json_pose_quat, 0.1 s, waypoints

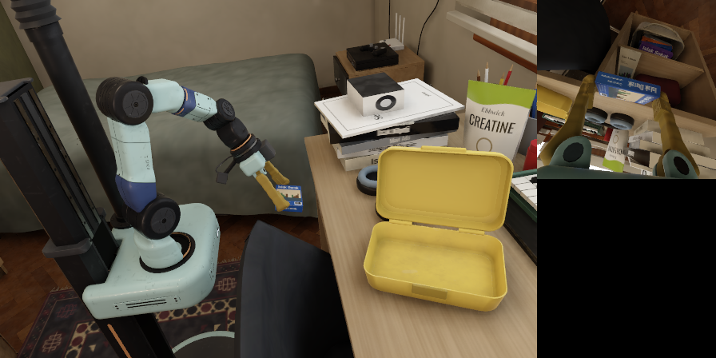R 309 118 263, 46 -12 -88, 6 99 -11, 88. Camera 337 -587 774, -6 83 -55, 99 -3 -15
{"arm": {"position": [0.309, 0.118, 0.263], "rotation": [0.237, 0.014, 0.970, -0.060], "gripper": 0.088}}

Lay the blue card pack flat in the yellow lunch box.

{"arm": {"position": [0.344, 0.039, 0.317], "rotation": [0.245, 0.064, 0.963, -0.094], "gripper": 0.078}}
